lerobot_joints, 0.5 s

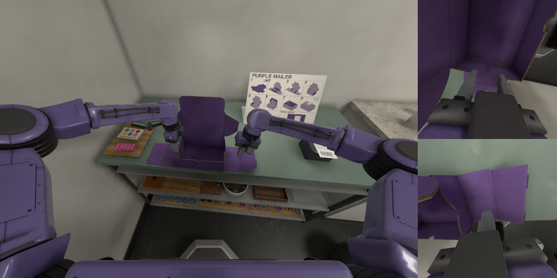R joints 99 45 74 100 -54 -85 81, 507 -146 922, -1 17 -99, -7 -98 -17, 0. L joints 116 29 52 90 -44 -78 -24, 549 153 938, 3 -1 -100, -100 7 -3, 49. Torso joints 745. Base. Head 0 49. Camera 123 0 1459, 66 0 -75, 0 -100 0
{"right_j1.pos": 98.7, "right_j2.pos": 44.5, "right_j3.pos": 74.0, "right_j4.pos": 99.8, "right_j5.pos": -54.3, "right_j6.pos": -85.4, "right_j7.pos": 81.3, "right_grip.pos": 0, "left_j1.pos": 116.4, "left_j2.pos": 29.3, "left_j3.pos": 51.5, "left_j4.pos": 89.5, "left_j5.pos": -43.6, "left_j6.pos": -78.2, "left_j7.pos": -24.3, "left_grip.pos": 52, "t1.pos": 744.6, "forward.pos": 0.0, "left.pos": 0.0, "turn_left.pos": 0.0, "pan.pos": 0.0, "tilt.pos": 48.7}

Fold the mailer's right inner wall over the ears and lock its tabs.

{"right_j1.pos": 92.7, "right_j2.pos": 54.1, "right_j3.pos": 75.1, "right_j4.pos": 87.1, "right_j5.pos": -38.6, "right_j6.pos": -92.4, "right_j7.pos": 57.9, "right_grip.pos": 0, "left_j1.pos": 114.5, "left_j2.pos": 28.4, "left_j3.pos": 51.2, "left_j4.pos": 87.9, "left_j5.pos": -43.7, "left_j6.pos": -77.9, "left_j7.pos": -25.0, "left_grip.pos": 54, "t1.pos": 744.5, "forward.pos": 0.1, "left.pos": 0.0, "turn_left.pos": 0.0, "pan.pos": 0.1, "tilt.pos": 48.7}
